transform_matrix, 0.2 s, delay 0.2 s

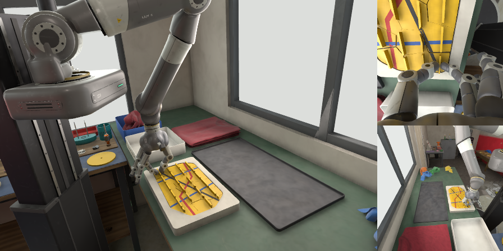R 194 227 50, 0 0 -100, -82 -58 0, 1, tips 0 -14 175, 30 95 176, 0 11 178, -30 103 174. Base. Camera 509 -571 560, -19 91 -36, 98 18 -8
matrix: 0.575 -0.818 -0.003 0.194 -0.818 -0.575 0.002 0.227 -0.004 0.002 -1.000 0.050; gripper: 0.001; thumb: 0.000 -0.014 0.175; index: 0.030 0.095 0.176; middle: 0.000 0.011 0.178; ring: -0.030 0.103 0.174
base: 0.000 0.000 0.000

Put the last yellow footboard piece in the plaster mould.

matrix: 0.575 -0.818 -0.004 0.196 -0.818 -0.575 0.002 0.227 -0.004 0.002 -1.000 0.065; gripper: 0.035; thumb: 0.000 -0.032 0.175; index: 0.030 0.116 0.164; middle: 0.000 0.030 0.178; ring: -0.030 0.117 0.164
